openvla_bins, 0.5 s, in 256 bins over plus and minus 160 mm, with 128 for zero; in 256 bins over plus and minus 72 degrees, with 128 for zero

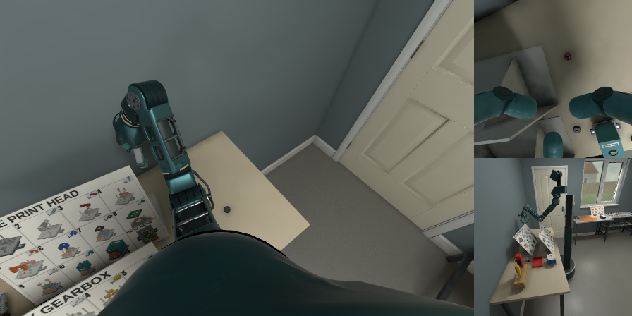R -279 -4 647, -8 63 77, 96 25 -11, 34, tips 0 -25 137, 22 13 137, -22 13 136. Base. Camera 785, 0 -57 -82

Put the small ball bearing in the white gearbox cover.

141 183 203 131 137 136 60 128 128 128 128 128 128 128 128 128 128 128 128
